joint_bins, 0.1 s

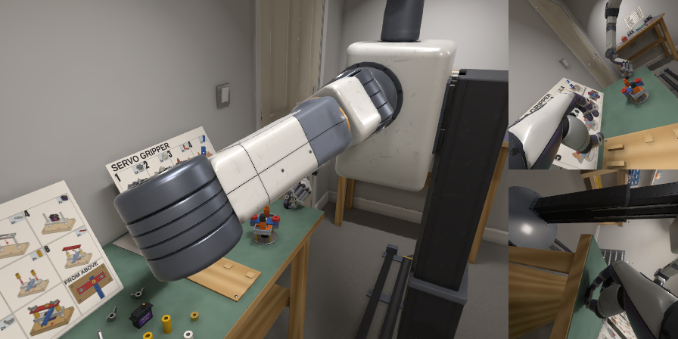R joints 66 61 -117 97 -29 44 -4, 369 -194 14, 38 63 -68, -86 50 -2, 4, tips 15 34 124, 16 62 125, 6 44 72, -10 41 64, -21 39 58. L joints 53 79 -82 113 143 -32 -87, 421 225 162, 13 -38 -92, -27 87 -40, 30, tips 15 -24 125, 23 -69 126, 7 -69 125, -10 -41 66, -21 -39 60. Torso joints 825. Base. Camera -71 757 596, 48 -78 -39, -86 -52 -1

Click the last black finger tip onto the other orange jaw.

128 128 128 128 128 128 128 0 128 128 128 128 128 128 128 128 127 128 128 127 129 129 127 128 128 128 128 128 128 128 79 128 128 128 128 128 128 128 128 128 128 128 128 128 128 128 128 128 128 128
